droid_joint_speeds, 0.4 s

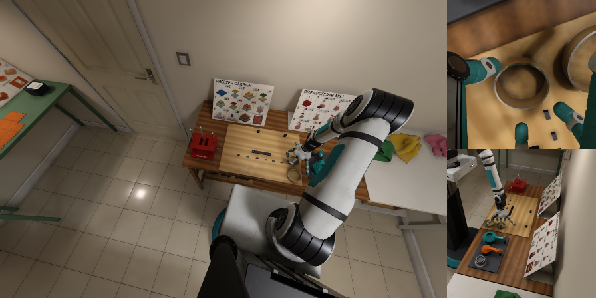R joints 14 55 104 -1 21 -127, 538 -123 58, 0 0 -100, -40 92 0, 82, tips 0 -49 147, 111 -36 131, 29 40 147, -29 40 147, -110 -36 132. Torso joints 886. Base. Camera 5 206 963, 45 15 -88, 31 -95 0

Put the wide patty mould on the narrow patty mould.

[0.01, 0.01, -0.01, 0.00, 0.00, -0.01, 0.48, 0.000, 0.000, 0.000, 0.000, 0.000, 0.000, 0.000, 0.000, 0.000, 0.000, 0.000, 0.000, 0.000, 0.000, 0.000, 0.000, 0.000, 0.000, 0.000]
